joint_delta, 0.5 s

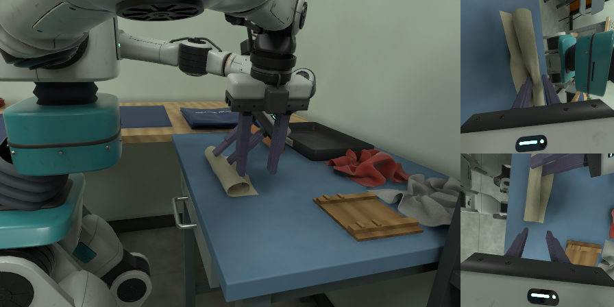R joints 108 68 -104 123 -77 78 -34, 376 -237 893, 1 21 -98, 100 -5 0, 49. L joints 83 -17 -101 29 -51 115 -43, 367 -53 852, -75 4 -66, -66 4 75, 28. Torso joints 292. Base. Camera 163 -715 1087, 30 90 -31, 95 -31 3

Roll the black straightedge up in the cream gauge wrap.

L526522508547501486523510 B500500500
